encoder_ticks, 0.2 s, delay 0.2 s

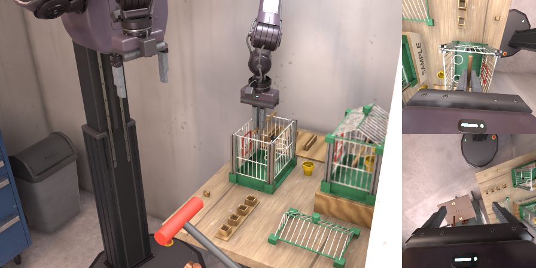R joints 133 45 -117 122 -79 27 162, 405 -182 479, 0 0 -100, 0 100 0, 110. L joints 90 55 -123 111 -59 -12 -112, 388 252 207, 0 0 -100, -97 -26 0, 8. Torso joints 932. Base. Camera 1231 -745 863, -66 59 -47, 68 73 -4
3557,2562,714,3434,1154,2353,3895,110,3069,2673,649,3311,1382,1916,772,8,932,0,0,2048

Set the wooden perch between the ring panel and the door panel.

3556,2561,714,3434,1154,2353,3895,110,3042,2656,644,3283,1408,1908,761,0,932,0,0,2048
